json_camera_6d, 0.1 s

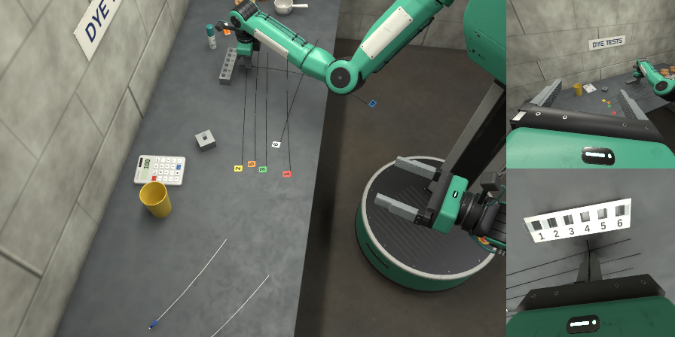R -16 -365 1483, 5 51 86, 17 -85 50, 1. L 261 23 798, -86 -37 36, 52 -57 64, 110. Camera 1963, -6 -51 -86
{"right": {"position": [-0.016, -0.365, 1.483], "rotation": [-0.984, -0.121, 0.134, 0.172, -0.850, 0.498], "gripper": 0.001}, "left": {"position": [0.261, 0.023, 0.798], "rotation": [0.031, -0.733, -0.680, 0.518, -0.570, 0.638], "gripper": 0.110}}

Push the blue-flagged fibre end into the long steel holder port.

{"right": {"position": [-0.018, -0.368, 1.484], "rotation": [-0.980, -0.139, 0.146, 0.194, -0.847, 0.495], "gripper": 0.003}, "left": {"position": [0.261, 0.023, 0.798], "rotation": [0.032, -0.733, -0.680, 0.517, -0.570, 0.639], "gripper": 0.110}}
